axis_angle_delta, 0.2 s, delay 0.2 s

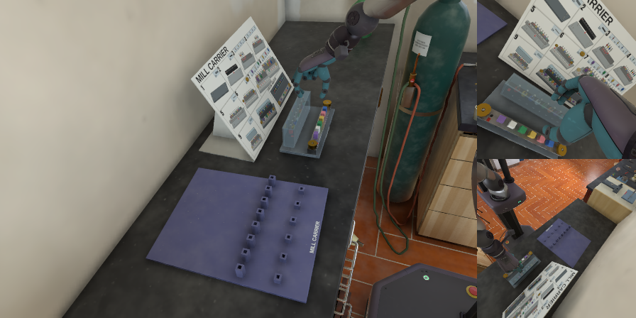R 546 -218 141, 0 1 -100, 100 3 0, 46, tips 16 16 125, 24 77 125, 6 77 125, -10 40 66, -21 39 59. Base. Camera 339 593 673, 38 -63 -68, -90 -41 -13

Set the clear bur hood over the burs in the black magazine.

done
